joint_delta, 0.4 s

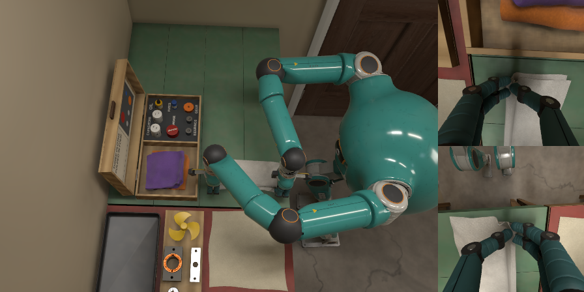R joints 129 25 -82 105 95 -81 18, 356 112 783, 0 3 -100, 0 100 3, 0, tips 0 -6 142, 12 8 145, -12 7 145. L joints 131 51 -99 82 -74 76 -35, 590 108 784, 0 2 -100, 0 -100 -2, 0, tips 0 6 143, 12 -8 145, -12 -7 145. Torso joints 309. Base. Camera 615 608 2126, -3 -44 -90, -100 -2 4

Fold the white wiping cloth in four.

R502490501487501498497522t500485503i500512502m500512502 L499509500505499500496522t500516503i500489502m500487502 B500500500
